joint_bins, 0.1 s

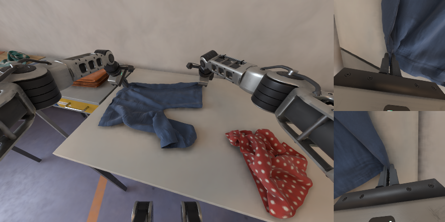R joints 81 12 -87 33 65 -60 -48, 715 -205 824, 48 -13 -87, 84 -21 49, 4. L joints 85 20 -99 32 98 -55 -93, 705 240 825, 42 -11 -90, -87 23 -43, 5. Torso joints 330. Base. Head 0 46. Camera 120 0 1205, 70 0 -72, 0 -100 0

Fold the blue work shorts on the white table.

128 127 128 125 127 131 127 44 127 128 129 128 128 131 127 46 128 128 128 128 128 128
